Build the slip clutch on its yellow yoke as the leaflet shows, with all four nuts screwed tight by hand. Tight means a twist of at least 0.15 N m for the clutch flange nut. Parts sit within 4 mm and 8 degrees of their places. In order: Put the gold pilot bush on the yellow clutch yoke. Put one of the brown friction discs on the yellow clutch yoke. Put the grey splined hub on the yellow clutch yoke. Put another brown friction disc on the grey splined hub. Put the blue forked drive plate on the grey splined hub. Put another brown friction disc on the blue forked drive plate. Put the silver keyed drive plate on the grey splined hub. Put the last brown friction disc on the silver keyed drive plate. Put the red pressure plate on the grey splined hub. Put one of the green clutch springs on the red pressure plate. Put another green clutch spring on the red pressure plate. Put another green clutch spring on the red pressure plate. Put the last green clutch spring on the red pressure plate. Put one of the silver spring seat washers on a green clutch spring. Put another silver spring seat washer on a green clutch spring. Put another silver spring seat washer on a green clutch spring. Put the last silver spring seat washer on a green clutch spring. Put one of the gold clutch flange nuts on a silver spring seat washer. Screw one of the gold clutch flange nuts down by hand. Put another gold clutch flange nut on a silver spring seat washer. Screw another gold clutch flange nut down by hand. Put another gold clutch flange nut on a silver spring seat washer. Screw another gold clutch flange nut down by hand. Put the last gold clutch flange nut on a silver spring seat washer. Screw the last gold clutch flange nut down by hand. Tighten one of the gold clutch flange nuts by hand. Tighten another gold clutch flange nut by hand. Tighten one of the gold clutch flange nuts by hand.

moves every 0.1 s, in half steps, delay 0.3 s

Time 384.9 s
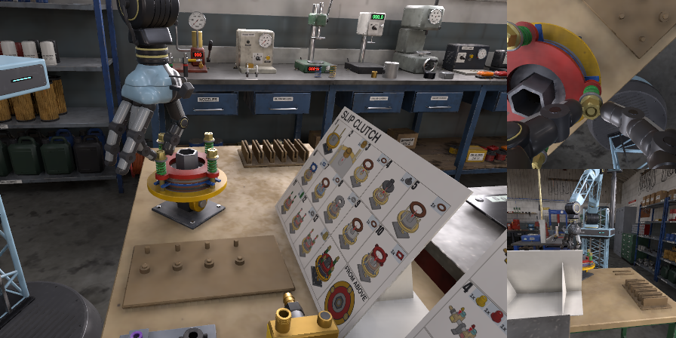C524 R451568427500600500436500423018t500478675i530606672m500519678r470594676e390409467

R511468516500444500500i500510492r500518488
R515482523500426500500i500510492r500513491
R521494529501414502500i500507494r500508493
R522496531500408500500t500500501i500506495r500505496
R522498531502408499500i500503497
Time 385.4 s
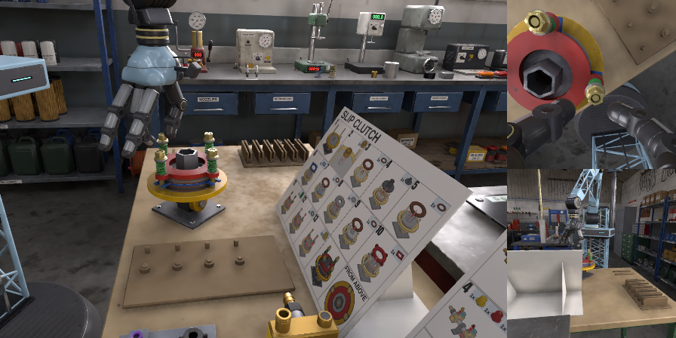C524 R453559428501600500457500410033t500470675i530615665m500527678r470615664e383404465

R520500532502408499500
R522500531502408499500
R522500533502408499500i500504497
R522498531500408500500
R522500531500408500500i500504497
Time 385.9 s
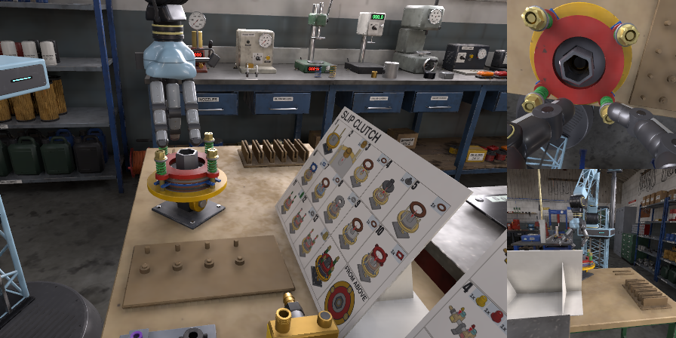C524 R458558436500600500537500407034t500470676i530623659m500527678r470625657e383404460

R522500531502410499500i500501499
R522500531502410499500
R522498531501408498500
R522498531501408498500i500502498
R522500531500408500500
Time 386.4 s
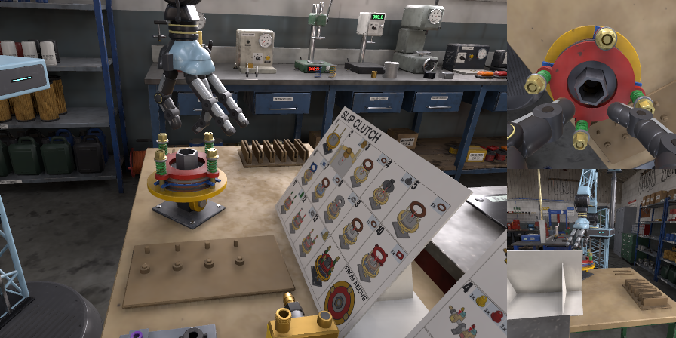C524 R464558445500600500594500465034t500470676i530626656m500527678r470625657e385405454

R522500531500408500500
R522500531500410500500
R519502528502412499500
R518512524502424499500
R513524517502440499500
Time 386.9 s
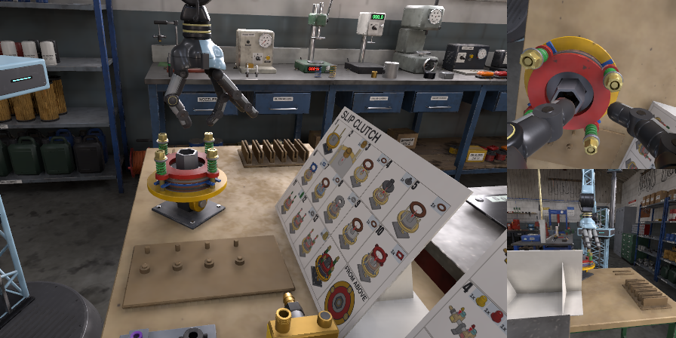C524 R470558453500600500588500547034t500470676i530623659m500527678r470625657e388407448

R507534510500462500500
R501540504500482500500
R500534500500494500500
R500524500
R500510500
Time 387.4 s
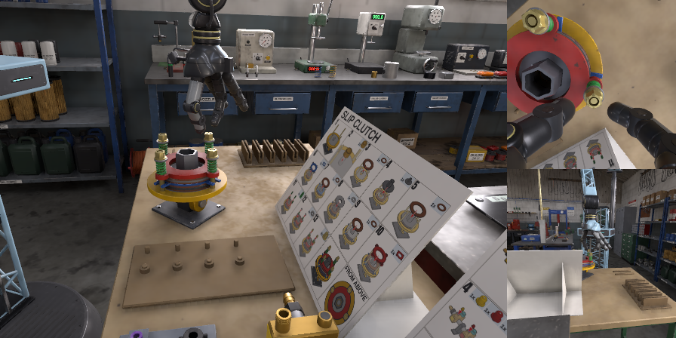C524 R474563458500600500545500589034t500470676i530623659m500527678r470625657e393411443

hold
hold
hold
R500500500499502498500t500504500i500502498m500498501
R501500502t500508500m500494501
R501500502t500511499m500491500
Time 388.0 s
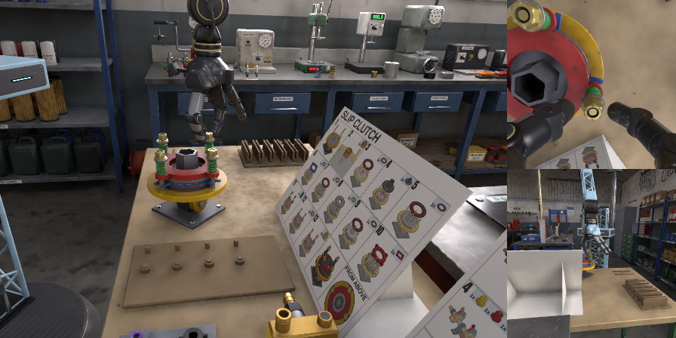C524 R474568459500600500542500591034t500470676i530623659m500527678r470625657e397414442

R501500502t500511500m500489500
Rt500506500m500494500
R500500500502502499500t500499500m500499500
R500500500502516499500t500507497i500501499m500488495r500498501
R500502500500532500500t500515493i500497502m500477489r500495505
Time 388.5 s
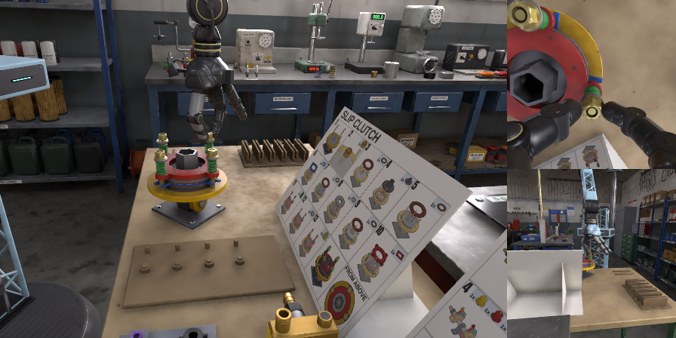C524 R474568459500600500543500590017t500479676i530622659m500520678r470625657e396414443

R500500500500540500500t500521491i500493505m500470485r500492506
R500500500500540500500t500521491i500492506m500469485r500492506
R500498500500540500500i500494504m500469485r500492506
R500498500500540500500t500521491i500498502r500492506
R500498500500536500500r500492505
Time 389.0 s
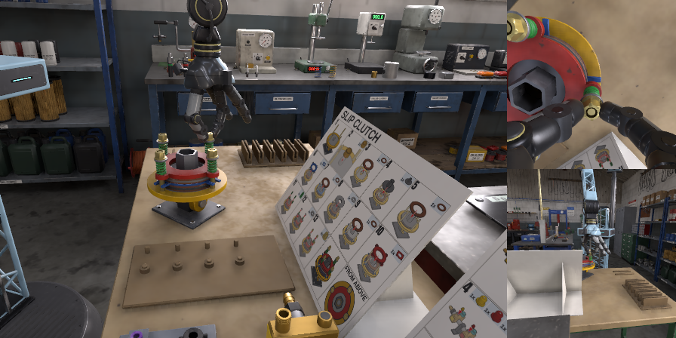C524 R474568459501600500559499581013t500481676i530616664m500517677r470620661e396414445

R500498500500532500500i500502499r500492505
R500498500500528500500r500492505
R500498500500526500500r500492505
R500498500500520500500r500492505
R500498500500514500500
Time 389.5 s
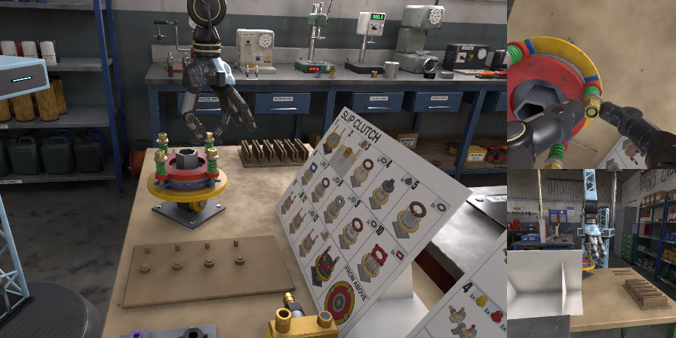C524 R474568459501600500582499557013t500481675i530609670m500517677r470608669e396413449

R500498500500510500500
R500498500500510500500
R500500500500500500500
hold
hold
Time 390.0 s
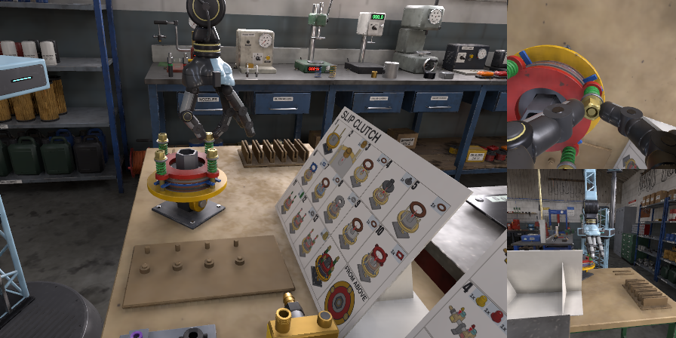C524 R474568459501600501590499544013t500481675i530607671m500517678r470598675e396413451

hold
hold
R500498500500494500500t500518492i500501499m500473487
R500498500500490500500t500508497i500501500m500488496
R500498500500498500500t500499500m500500501
R500496500500508500500i500501499m500501500
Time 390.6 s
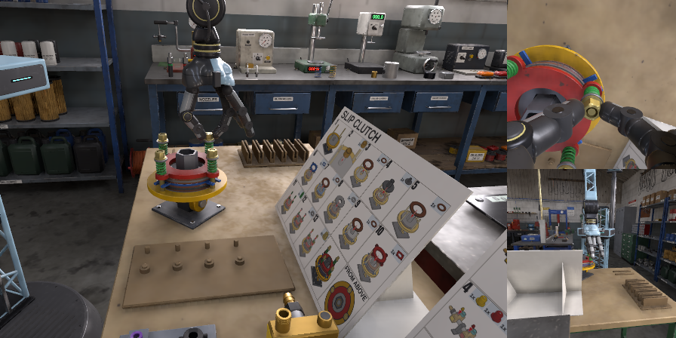C524 R474568459501600501590499544013t500481675i530607671m500517677r470598675e396413451

R500496500500504500500t500499500
R499496498500494500500i500499501m500500499
R499486498500492500500t500499499i500498502m500502499
R498474499500492500500t500494499i500504497m500506499r500506497
R491462498500484500500t500491500i500510493m500509500r500515491
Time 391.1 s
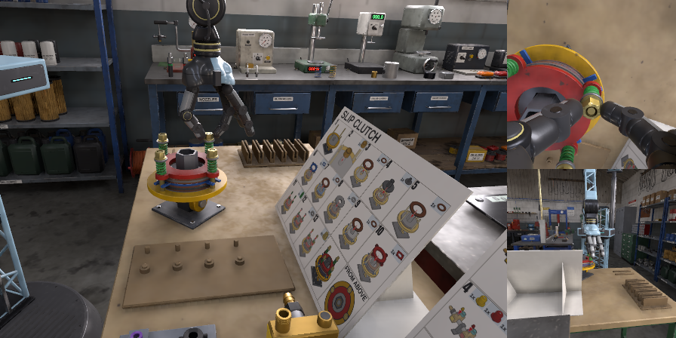C524 R474568459501600501589499546017t500479676i530607671m500519678r470598675e396413451

R485458498500468500500i500514489m500507500r500516490
R472466496500446500500t500496501i500511491m500504501r500514491
R458480492498426501500i500506495r500512491
R449492490498416501500i500510492r500510491
R447498489500412500500r500508493
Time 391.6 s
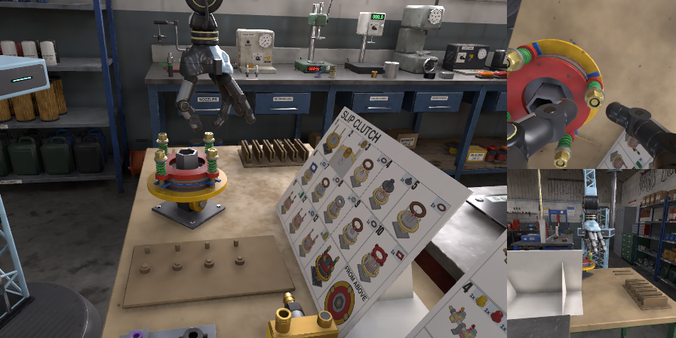C524 R473561459501600501581499559031t500472676i530615665m500527678r470610669e391409449

R445500490501410502500i500505496
R443500490501410502500i500502498
R443500490500410500500
R445504491500412500500
R458512492498426501500i500503497
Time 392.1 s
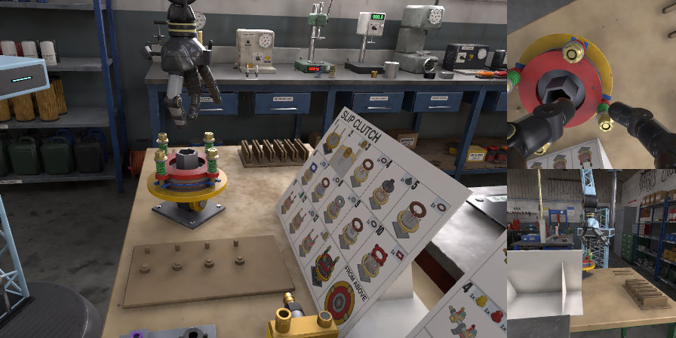C524 R460558456501600500520499598034t500471676i530624657m500528678r470624657e382404439

R469524495499442502500
R482536497501464502500
R493540498501484502500
R498534499500496500500
R500522500
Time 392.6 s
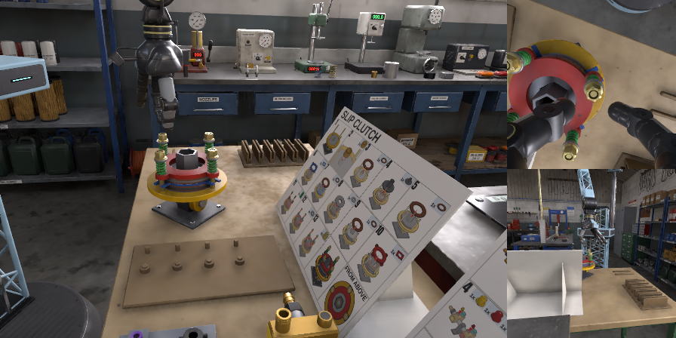C524 R448561454500600500451500587034t500471676i530622660m500528678r470625657e377402432

R498510501
hold
hold
hold
R501500502t500504500i500503497m500496500
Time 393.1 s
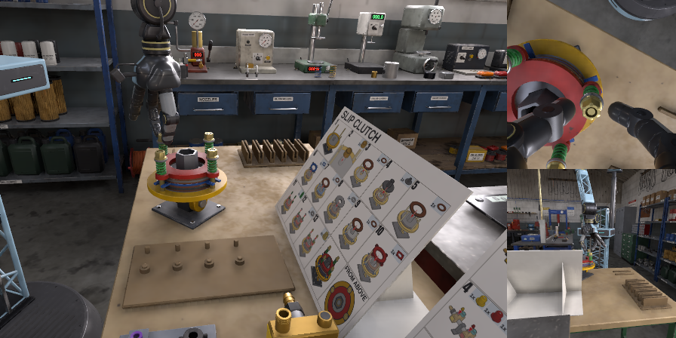C524 R447568454500600500444500583034t500471676i530622660m500528678r470625657e382405430

R501500502500502500500t500508500m500493500
R502500501t500511500m500490500
Rt500508500m500489500
R500500500t500506500m500494500
R500500500500502500500t500500499m500495500
R500500500500516500500t500509497i500502498m500488495r500497503
